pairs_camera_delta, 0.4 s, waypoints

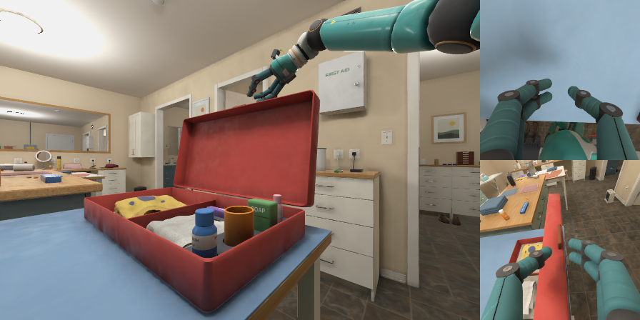R 50 -210 622, -70 50 51, 64 12 76, 25, tips 0 -21 145, 12 21 146, -12 22 146. L -478 -29 73, 0 100 0, 66 0 76, 24, tips 0 21 146, 12 -20 147, -12 -20 146. Base. Head -12 0. Camera 169, 0 -100 0

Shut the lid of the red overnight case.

R: position x=-41 y=+31 z=+25 rotation rx=+0.5 ry=+0.1 rz=-0.5 grip=+1 thumb thumb_x=+0 thumb_y=-1 thumb_z=+1 index index_x=+0 index_y=+0 index_z=+1 middle middle_x=+0 middle_y=-1 middle_z=+1 | L: grip=+1 thumb thumb_x=+0 thumb_y=+1 thumb_z=+0 index index_x=+0 index_y=+0 index_z=+0 middle middle_x=+0 middle_y=+0 middle_z=+0 | base forward=+0 left=+0 turn_left=+0.0
